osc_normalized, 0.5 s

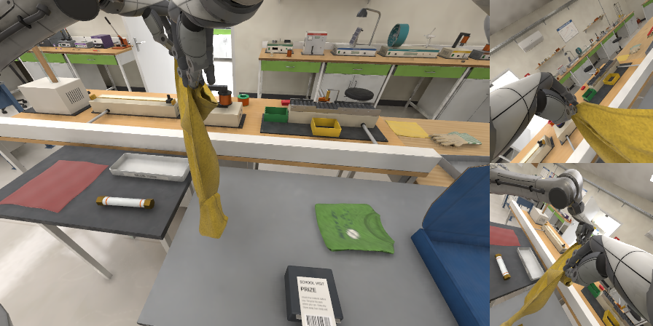R 447 141 535, 28 20 -94, 75 56 35, 0, tips 19 53 132, 27 61 136, 7 56 135, -11 53 131. L 658 263 533, 33 -15 -93, -85 39 -36, 0, tips 19 -54 131, 27 -63 137, 6 -59 135, -11 -53 131. Base. Head 9 40. Camera 140 15 637, 75 11 -65, 15 -99 0

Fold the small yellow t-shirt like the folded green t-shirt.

[-0.046, 0.296, -0.095, -0.052, 0.069, 0.058, 1.00, 0.000, 0.000, 0.000, 0.000, 0.000, 0.000, 0.000, 0.000, 0.000, 0.000, 0.000, 0.000, 0.102, 0.104, -0.090, 0.030, 0.056, -0.002, 1.00, 0.000, 0.000, 0.000, 0.000, 0.000, 0.000, 0.000, 0.000, 0.000, 0.000, 0.000, 0.000, 0.000, 0.000, 0.000, 0.000, 0.000]
